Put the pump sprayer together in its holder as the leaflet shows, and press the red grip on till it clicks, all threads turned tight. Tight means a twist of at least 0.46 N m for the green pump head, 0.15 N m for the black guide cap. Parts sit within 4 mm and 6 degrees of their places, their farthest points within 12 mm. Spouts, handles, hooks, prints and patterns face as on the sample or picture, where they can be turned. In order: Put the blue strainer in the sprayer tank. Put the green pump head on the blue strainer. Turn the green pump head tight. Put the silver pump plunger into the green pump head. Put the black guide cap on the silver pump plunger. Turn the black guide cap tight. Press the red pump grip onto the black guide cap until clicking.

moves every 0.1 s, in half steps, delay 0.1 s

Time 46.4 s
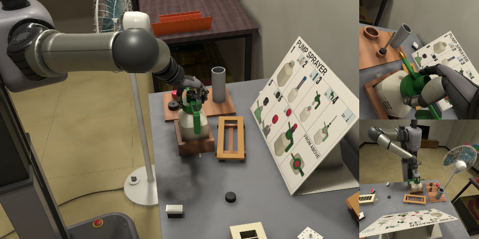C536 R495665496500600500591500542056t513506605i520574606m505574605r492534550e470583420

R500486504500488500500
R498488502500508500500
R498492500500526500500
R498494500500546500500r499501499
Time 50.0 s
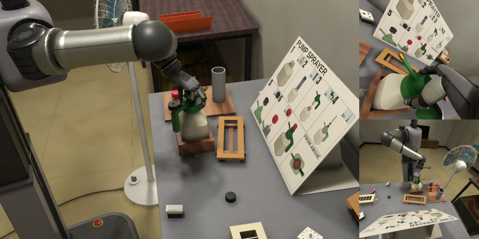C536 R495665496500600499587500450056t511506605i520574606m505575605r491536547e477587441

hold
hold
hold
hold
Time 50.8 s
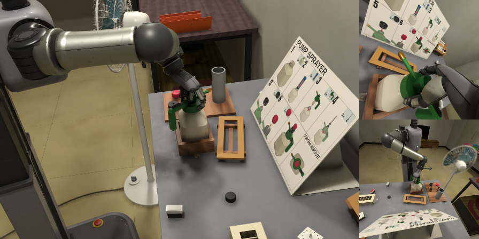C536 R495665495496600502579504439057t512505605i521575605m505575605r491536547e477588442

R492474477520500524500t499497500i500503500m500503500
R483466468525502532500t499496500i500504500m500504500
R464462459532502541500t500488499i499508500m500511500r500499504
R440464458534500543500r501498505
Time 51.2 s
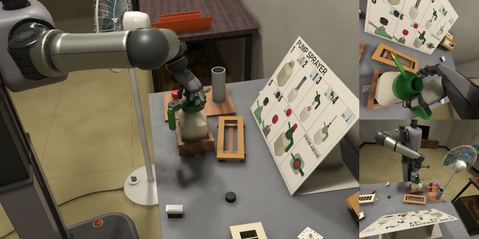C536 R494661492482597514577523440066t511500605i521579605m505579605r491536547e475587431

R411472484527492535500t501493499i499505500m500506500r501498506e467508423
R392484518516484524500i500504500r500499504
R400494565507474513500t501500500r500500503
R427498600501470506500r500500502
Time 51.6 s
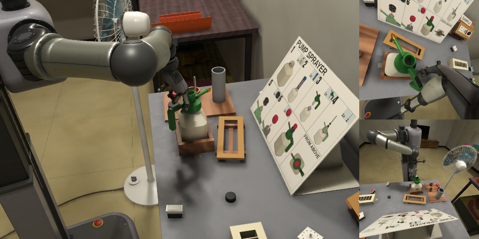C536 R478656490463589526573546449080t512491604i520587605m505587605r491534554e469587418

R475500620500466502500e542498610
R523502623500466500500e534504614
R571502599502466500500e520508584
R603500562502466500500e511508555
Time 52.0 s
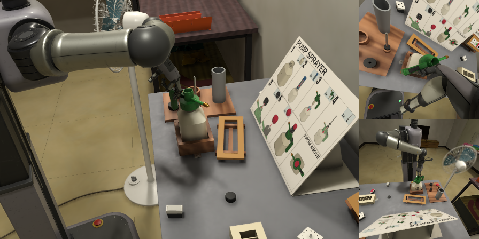C536 R475656509457588518581547464080t513491604i519586605m505587605r492534555e475586434

R619500511502468500500e505510512
R620500465500468498500e498508478
R597502423500468498500e489506441
R568502392500470498500m500503499e480504414
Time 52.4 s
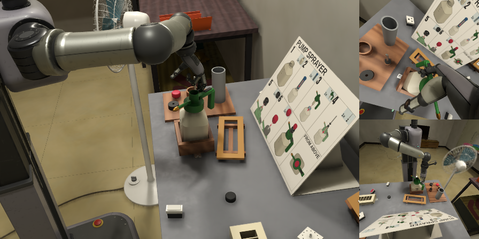C536 R494656510454588510586547481080t513491604i520586605m505586606r492534555e477588439

R523500376500470500500e470502393
R484498372500470500500e455500381
R442498388500470500500e448502385
R410500411500470500500e443506396
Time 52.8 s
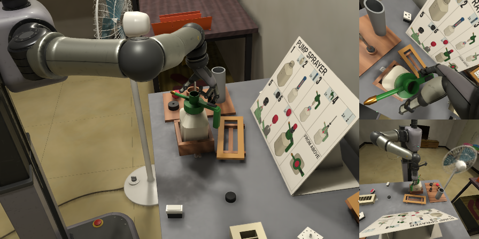C536 R498657489453588502588547497080t513491604i520586605m506588605r492534555e472588423

R384500451500468500500
R372500494498468500500
R381500545498466500500m500499501
R406500586498466500500e542494566
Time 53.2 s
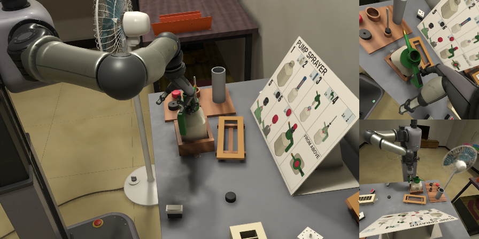C536 R480657481454589493588546513080t513491604i520588605m505589605r492534555e464589409

R455500614500466502500e557494602
R501500625500466502500m500499500e556498616
R554500611502466502500e543500604
R591500585502468500500e529504583
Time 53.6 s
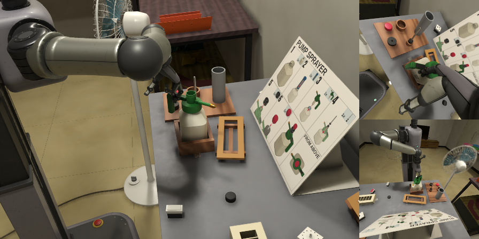C536 R473657499456588483583547530080t513491604i520586605m504586606r492534555e472588423

R617502541502468500500e514508545
R625500497500470500500m501502499e505510514
R613500450500470498500e494508477
R594500414500470498500e487508449
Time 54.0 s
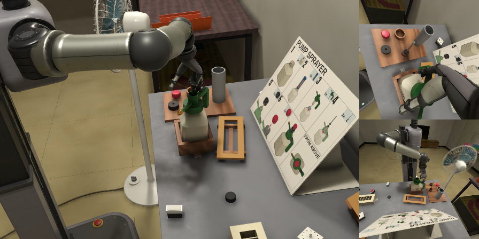C536 R492657505459588476575548545080t513491604i520586605m506586605r492534555e476589433

R558500389500470498500m500502500e473504421
R527498380500472500500m499502500e464504408
R498498395500476500500m499502500
R481498424500480500500m498502500
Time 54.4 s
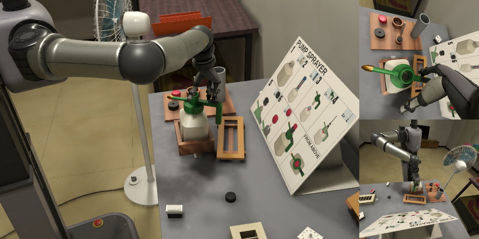C536 R502658487464588470567547558080t513491604i520586605m506588605r492534555e472590422

R480502472500488498500
R490502517503494494500m498500500
R500504560507498491500m500499500
R502508587513500487500m501498500
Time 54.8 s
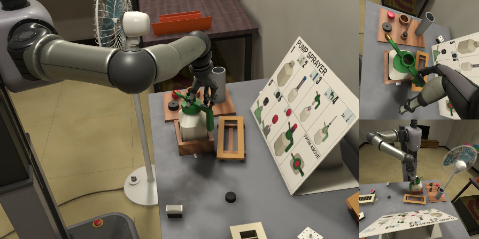C536 R500658482468589468563545563080t513491604i520586605m504589605r492534555e468590415

R489516579522500478500e510514519
R473524556531502469500
R463530529538500463500
R463528515538500461500
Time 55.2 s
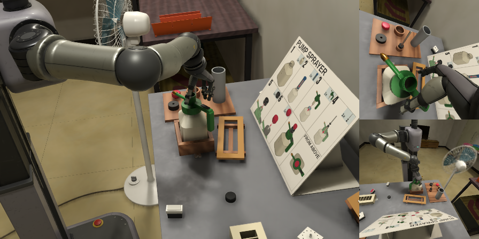C536 R499662494481596480569528567080t513491604i520586605m506588605r492534555e470591419

R471524507533498469500
R482520504524500476500
R492512503515500487500
hold
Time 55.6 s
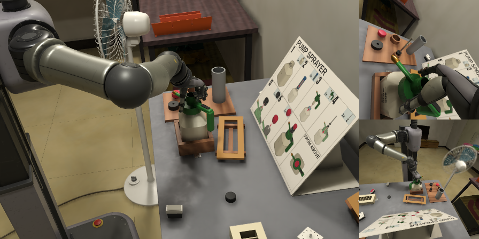C536 R495666496498600498571502570080t513491604i520586605m506588605r492534555e466596411

hold
hold
R496500500t500507501i500497500m500495500
R496500498t500515501i500489500m500488500
Rm500487500
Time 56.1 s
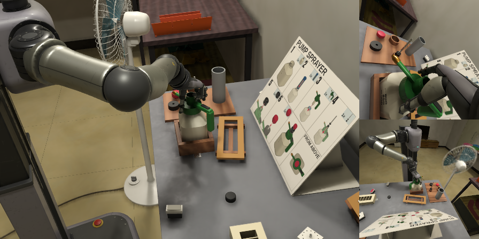C536 R495666496500600500571500570080t513493604i520585606m506586605r492534555e465597410

Rt500510499m500488500
R498498500t500495499i500493499m500495500
Rt500505500i500499500
R498498502500508498500t501520499i499494500m500493499r500500498
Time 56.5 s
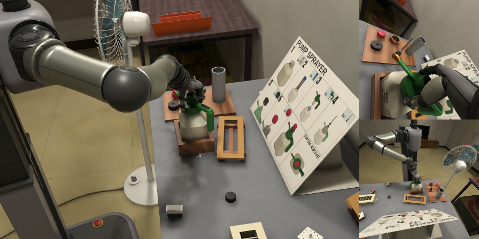C536 R495667496499600500571500570059t513502604i520575605m505574605r492534555e465597409

R498498502500516498500t502534495i499491500m500488498
R498498502500530498500t502534494i499486499m499485497r500500497
R498498502500540500500t502534493i499483499m499482497
R500500502500552500500r500500498
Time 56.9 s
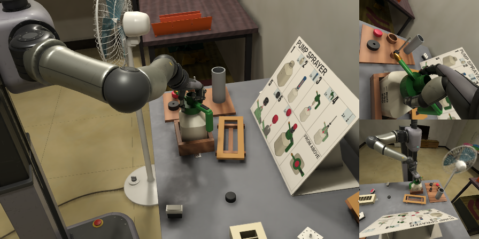C536 R495666495500600500576500565056t513506604i520574605m505574605r492534553e465598410

R500500502500562500500r500500498e517518532
R500502502500574500500r500500498
R500502500500580500500
R500502500500578500500t503531494i498485499m500483497r500500498
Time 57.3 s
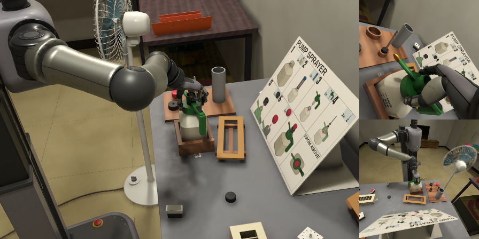C536 R495667495500600500594500535055t512506605i520574605m505574605r492534551e468600415

R500502500498568500500t504530495m500484497r500501498
R500504500498554500500t507529495i498487499
R500502498498542500500t510528496i498489499m498485497r500501498
Rt511526497i497490500m498486498
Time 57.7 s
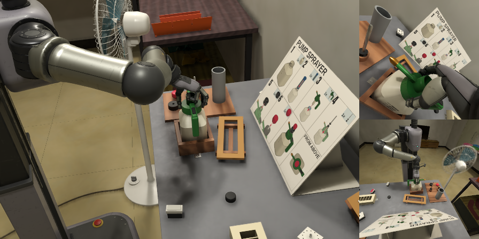C536 R495667496500600500600500496055t507506604i522572605m507574605r492535549e472602423

Rt513524497i496491500m497487498r500501498
R498502498498508500500t515523498i496492500
Rt516523498e500510502
Rt517524497
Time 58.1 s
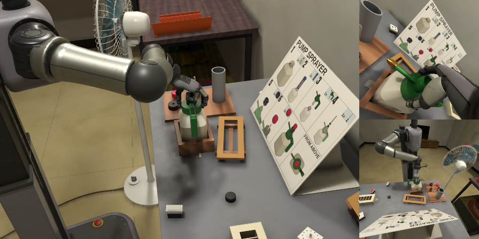C536 R495667496501600501599500487055t506505604i522572605m508574605r491536548e473603425

Rt517533494i495487499m496483497
Rt518535493i495486499m496482497
Rt514527497i497489500m498486498
R500498498t505509500i499496500m499495500r500500499
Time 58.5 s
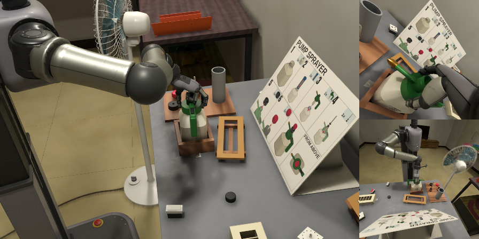C536 R495667496501600501599499486055t507506604i522572605m507574605r491536548e472604425

R500492498t500499500i500501500m500501500r500500499
R498478498t500498500i500503500m500502500r500500499
R498460500t501497500i499504500m500503500r501500500
R498434504500500500500t501497500i500504500m500504500r500500501
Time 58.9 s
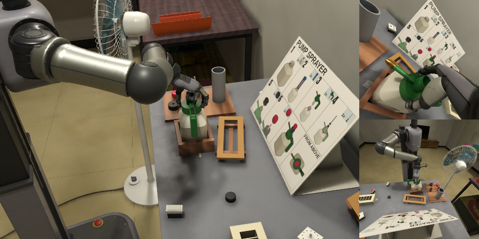C536 R495665495501600500599499485060t506502604i523574606m508576605r491536547e472603425

R499420512500494500500t503489500i499511500m499511500r500499504
R501426536500480500500t504489500i498511499m498510500r500499504
R504448565498462502500t504493500m498507500r500499505e512478527
R506478593498444502500t503498500r500499504e514494543
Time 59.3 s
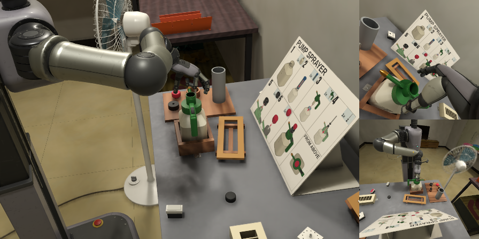C536 R495653498501600500600499491080t510491604i521586605m507586605r492535551e473598425

R508500613500432500500t502500500i499502499m499501500r500499504
R509514621500428500500m499500500
R509516623502426500500
R507516617500430500500
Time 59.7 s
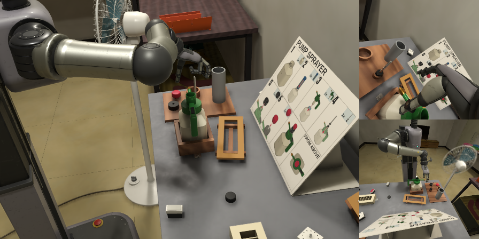C536 R497653517500600499596500529080t512491604i520584606m505588605r492534555e476597433

R506514605502436498500e508508561
R506512585502448498500e504512549
R504508563502462498500
R501504536502478500500
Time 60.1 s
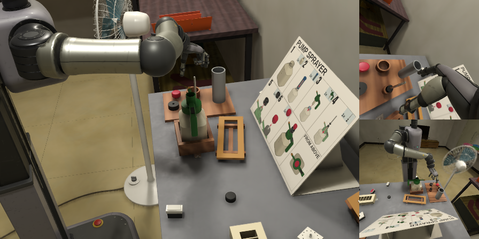C536 R498655534500600500580500561080t512491604i520584606m505588605r492534555e477598444

R499502516
hold
hold
hold
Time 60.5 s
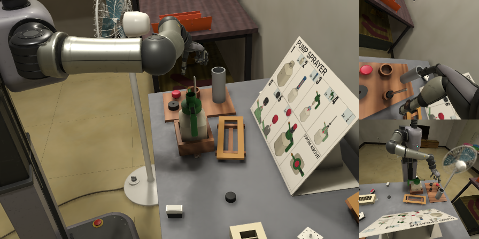C536 R499656537500600500575500566080t512491604i520584606m505588605r492534555e478598447

R498512500t501512501i500496499m500492500
R498524500t501515501i500492499m500488500
R496540500t500513500i500492499m500488500
R496546500t500511500i500491500m500488500
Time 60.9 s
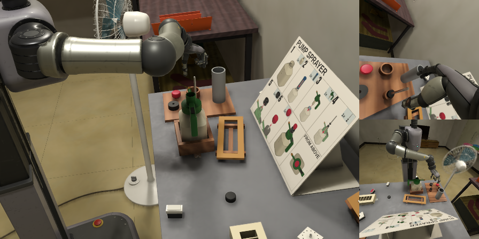C536 R499658537500600500575500566062t513503605i520577606m505578605r492534555e477599447

R498544500t500513500i500488500m500488500
R498536500t500514500i500488500m500488500
R498522502t500512500i500489500m500488500
Rt500501500i500496500m500496500
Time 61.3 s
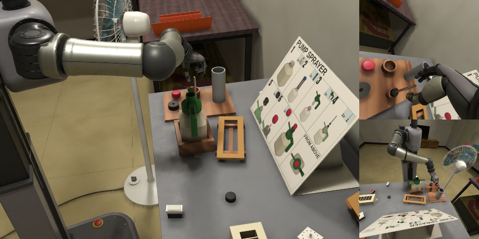C536 R499666536500600500575500566034t513517605i520564606m505564605r492534555e477602447

Rt501509498i500494499m500495499r500500499
R498498500t500502500i500496500m500496500r500499500
R498498500t500503500i500495500m500495500
Rt501511497i500494499m500494498r500500499
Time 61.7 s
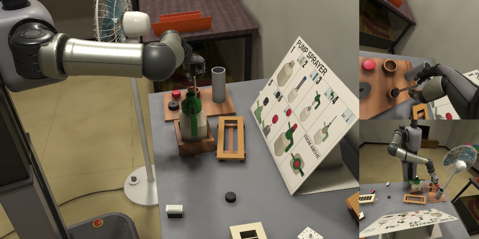C536 R498666537500600500575500566021t513523604i520557605m505557605r492534555e477603448

Rt500502500i500496500m500496500r500501500
Rt499502500i500496500m500496500
R498496502i500497500m500497501r500500501
Rt499501501i500495500m500496500
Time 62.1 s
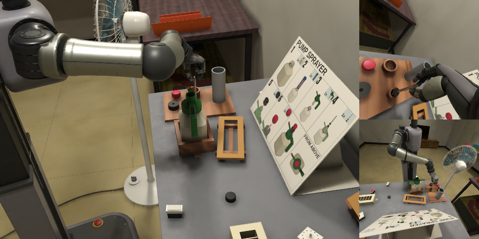C536 R498666537500600500575500566012t513527604i520552605m505552605r492534555e477603448

R498498500t500502500i500496500m500496500
R498500500t500503500i500496500m500495500
Rt500504500i500495500m500495500
Ri500495500m500495500
